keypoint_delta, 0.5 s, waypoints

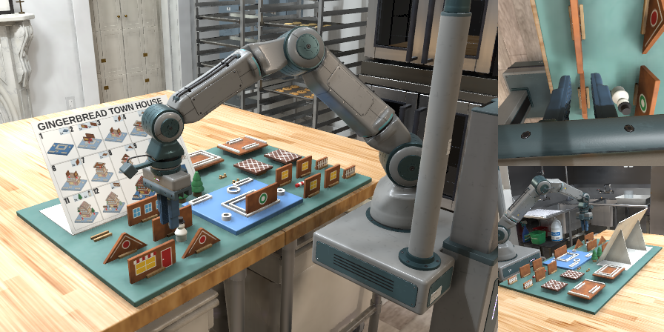R -174 522 980, 1 100 0, -72 0 70, 22. Base. Camera 1547, 0 37 93, 100 0 0

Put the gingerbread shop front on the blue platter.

R476517472499500500499500500 B500500500
